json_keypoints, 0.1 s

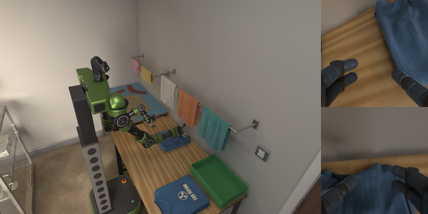R 781 -67 81, 71 1 -71, 1 -100 -1, 50, tips 0 -34 146, 12 33 147, -12 33 147. L 549 165 139, 67 0 -74, -38 -86 -35, 50, tips 0 34 145, 12 -33 147, -12 -33 147. Base. Camera -174 -1233 1349, 41 73 -54, 88 -48 3
{"right": {"points": [696.3, -68.2, 166.2, 780.8, -31.6, 81.6, 781.5, -101.7, 81.1], "thumb": [0.0, -34.3, 145.8], "index": [11.5, 33.0, 146.8], "middle": [-11.5, 32.8, 146.7]}, "left": {"points": [468.3, 164.6, 228.4, 535.5, 135.4, 127.2, 562.1, 194.9, 151.6], "thumb": [0.0, 33.9, 145.4], "index": [11.5, -32.8, 146.5], "middle": [-11.5, -32.8, 146.8]}, "base": [0.0, 0.0, 0.000]}

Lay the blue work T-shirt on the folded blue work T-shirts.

{"right": {"points": [659.0, -83.4, 192.2, 740.7, -47.5, 104.4, 740.8, -118.2, 104.1], "thumb": [0.0, -34.6, 145.9], "index": [11.5, 33.3, 146.8], "middle": [-11.5, 33.3, 146.7]}, "left": {"points": [463.0, 163.5, 223.5, 529.0, 134.5, 121.4, 558.7, 192.0, 148.3], "thumb": [0.0, 34.2, 145.4], "index": [11.5, -33.3, 146.5], "middle": [-11.5, -33.1, 146.9]}}
